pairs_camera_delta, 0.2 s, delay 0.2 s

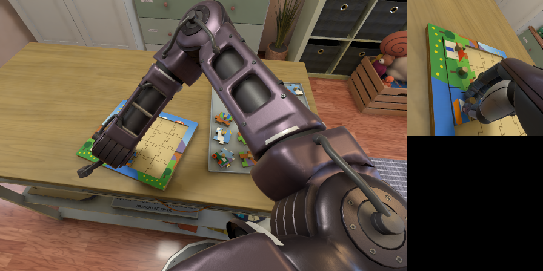R -227 54 575, 0 55 83, -46 -74 49, 5, tips 13 29 104, 20 46 105, 6 46 106, -9 35 50, -18 34 45. Base. Head -34 55. Camera 533, 0 -57 -82

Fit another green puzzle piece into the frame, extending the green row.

position x=+0 y=+0 z=-1 rotation rx=+0.0 ry=+0.1 rz=+0.3 grip=+2 thumb thumb_x=+0 thumb_y=-2 thumb_z=+0 index index_x=+0 index_y=+2 index_z=+0 middle middle_x=+0 middle_y=+2 middle_z=+0 ring ring_x=+0 ring_y=+0 ring_z=+0 little little_x=+0 little_y=+0 little_z=+0 | base forward=+0 left=+0 turn_left=+0.0
